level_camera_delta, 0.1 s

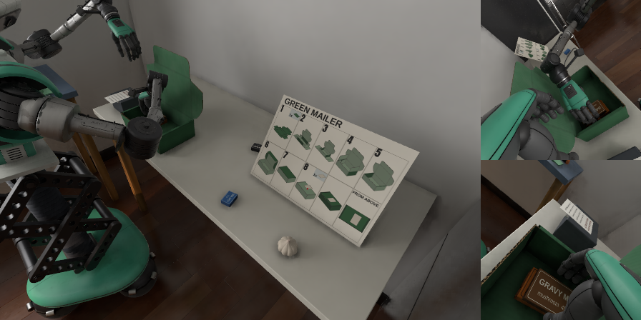R -388 617 993, 0 100 1, -72 -1 69, 62, tips 14 8 125, 21 84 126, 4 86 125, -13 85 122, -28 81 110. L -471 404 1109, 5 100 -5, -73 7 68, 63, tips 15 -8 125, 21 -86 126, 4 -86 125, -13 -86 121, -28 -88 109. Base. Camera 1477, 1 66 75, 100 -1 0

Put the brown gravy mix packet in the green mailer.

R500450498500501500503t500499500i500502500m500501500r500501500l500505500 L500500500500500500501t500500500i500499500m500500500r500500500l500500500 B500500500
